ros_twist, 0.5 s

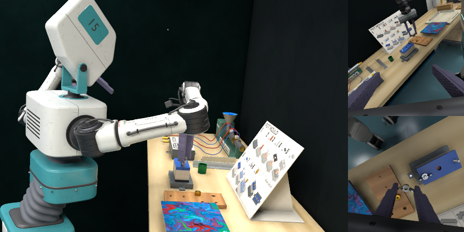R 460 -151 1041, 0 0 -100, 90 44 0, 40. L 314 341 1199, 42 -77 -48, -91 -35 -22, 128. Base. Camera -412 -1364 1493, 54 82 -19, 84 -54 8

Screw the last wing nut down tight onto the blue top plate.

right_twist: {linear: {x: 0.074, y: 0.126, z: 0.024}, angular: {x: 0.01, y: 0.00, z: 0.73}}
right_gripper: {position: 0.000}
left_twist: {linear: {x: 0.000, y: 0.000, z: 0.000}, angular: {x: 0.00, y: 0.00, z: 0.00}}
left_gripper: {position: 0.128}
cmd_vel: {linear: {x: 0.000, y: 0.000}, angular: {z: 0.000}}
